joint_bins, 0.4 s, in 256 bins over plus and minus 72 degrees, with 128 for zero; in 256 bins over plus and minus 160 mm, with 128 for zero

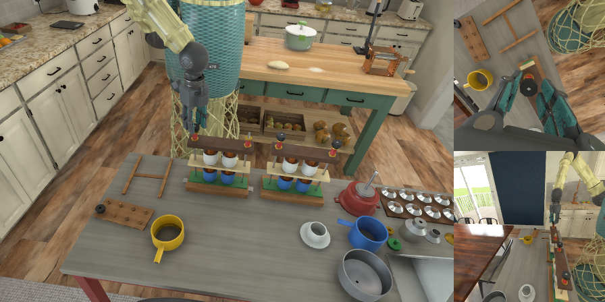R joints 147 23 30 123 -49 -48 24, 597 -122 1138, 0 0 -100, -51 86 0, 40. Torso joints 734. Camera 1343 -193 1674, -73 19 -66, 19 98 7

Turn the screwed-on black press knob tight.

118 141 142 128 113 115 55 91 128
